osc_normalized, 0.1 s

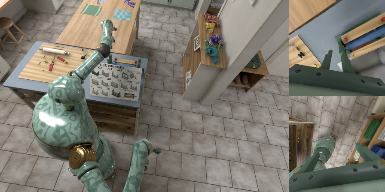R 341 -332 273, 0 0 -100, 0 -100 0, 110. L 431 645 235, 1 0 -100, 33 -94 0, 28. Base. Camera 219 -489 1219, 27 47 -84, 93 -37 9

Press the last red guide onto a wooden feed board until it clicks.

[0.000, 0.000, 0.000, 0.000, 0.000, 0.000, -1.00, -0.105, 0.081, -0.028, 0.002, 0.006, -0.137, 0.47, 0.000, 0.000, 0.000]
